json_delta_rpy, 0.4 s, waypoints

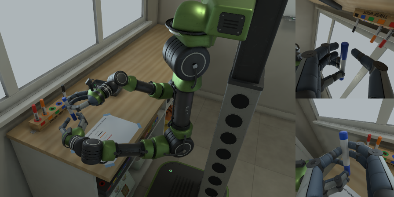R 531 286 967, 78 58 -26, 59 -80 -1, 9, tips 0 -13 144, 12 13 146, -12 13 146. L 516 290 901, 60 -80 0, 78 58 -26, 28, tips 0 23 145, 12 -22 146, -12 -22 147. Base. Camera -69 916 1583, 30 -76 -57, -92 -39 4

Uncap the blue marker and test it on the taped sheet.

{"right": {"position": {"x": 0.1, "y": 0.0, "z": 0.0}, "grip": 0.00, "thumb": {"thumb_x": 0.0, "thumb_y": 37.3, "thumb_z": -24.3}, "index": {"index_x": 0.0, "index_y": -37.8, "index_z": -25.0}, "middle": {"middle_x": 0.0, "middle_y": -37.8, "middle_z": -24.9}}, "left": {"position": {"x": 3.1, "y": -4.1, "z": 0.0}, "rotation": {"roll": 0.4, "pitch": -0.1, "yaw": 0.0}, "grip": 0.11, "thumb": {"thumb_x": 0.0, "thumb_y": -7.1, "thumb_z": 0.0}, "index": {"index_x": 0.0, "index_y": 6.9, "index_z": 0.0}, "middle": {"middle_x": 0.0, "middle_y": 10.3, "middle_z": -0.9}}}
